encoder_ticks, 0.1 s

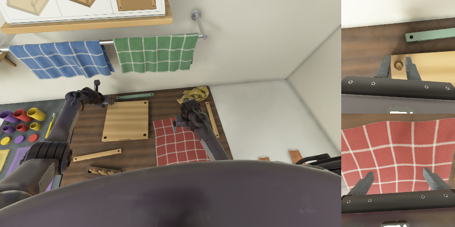R joints -4 1 -14 96 -1 -92 15, 422 -135 843, 0 0 -100, 0 -100 0, 110. L joints 36 20 -16 41 -36 -39 27, 668 308 827, 42 -9 -90, -21 -98 0, 32. Torso joints 862. Base. Head -8 60. Camera 122 -8 1556, 49 -7 -87, -14 -99 0
2004,2059,1886,3138,2039,1005,2219,110,2456,2279,1862,2510,1641,1609,2355,32,862,0,0,2048,1958,2732

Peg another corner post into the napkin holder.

2003,2059,1886,3138,2039,1005,2219,110,2447,2284,1867,2532,1632,1599,2364,32,863,0,0,2048,1958,2732
